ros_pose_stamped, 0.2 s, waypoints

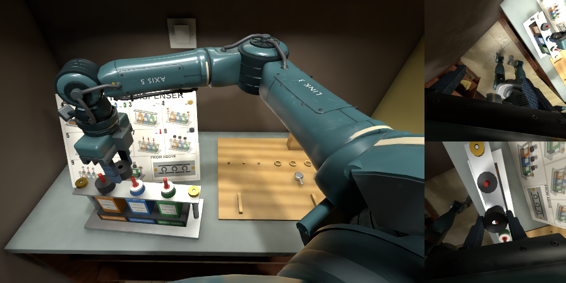R 462 -50 203, 0 0 -100, 73 -68 0, 42. L 331 253 542, 0 0 -100, 0 -100 0, 110. Base. Head -35 41. Camera 98 -48 551, 61 -43 -66, -58 -82 0
right_pose: {position: {x: 0.4625, y: -0.0504, z: 0.2034}, orientation: {x: -0.918, y: -0.397, z: -0.003, w: 0.001}}
right_gripper: {position: 0.0420}
left_pose: {position: {x: 0.3311, y: 0.2532, z: 0.5420}, orientation: {x: 1.000, y: 0.000, z: 0.000, w: 0.000}}
left_gripper: {position: 0.1100}
base: {forward: 0.0000, left: 0.0000, turn_left: 0.000}
head: {pan: -0.614, tilt: 0.721}

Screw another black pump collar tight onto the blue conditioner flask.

right_pose: {position: {x: 0.4587, y: -0.0539, z: 0.2008}, orientation: {x: -0.921, y: -0.390, z: -0.002, w: -0.001}}
right_gripper: {position: 0.0329}
left_pose: {position: {x: 0.3310, y: 0.2531, z: 0.5421}, orientation: {x: 1.000, y: 0.000, z: 0.000, w: 0.000}}
base: {forward: -0.0002, left: 0.0000, turn_left: 0.000}
head: {pan: -0.611, tilt: 0.720}
